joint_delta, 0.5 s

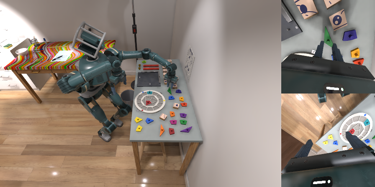R joints 134 33 -103 97 -52 97 -117, 398 -123 282, 0 0 -100, 0 100 0, 110. L joints 95 32 -99 52 -84 88 105, 611 301 59, 0 3 -100, 100 -8 0, 28. Torso joints 278. Base. Camera 953 -677 967, -41 59 -70, 85 53 -4

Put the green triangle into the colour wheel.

L488507506500506485494500 B500500500
